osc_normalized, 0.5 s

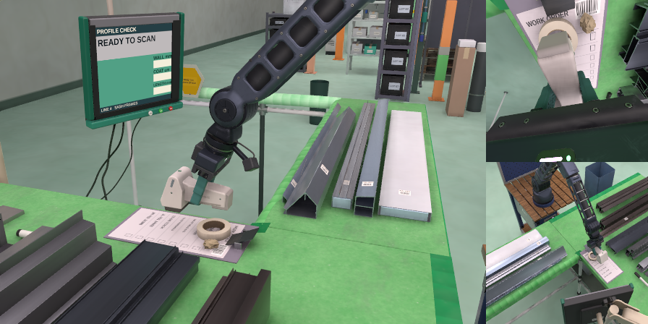R 922 -100 99, 36 0 -93, 0 100 0, 38. Camera 541 734 526, 30 -88 -36, -95 -32 0

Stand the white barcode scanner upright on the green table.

[-0.694, 0.081, 0.019, 0.008, -0.109, 0.000, 0.43]
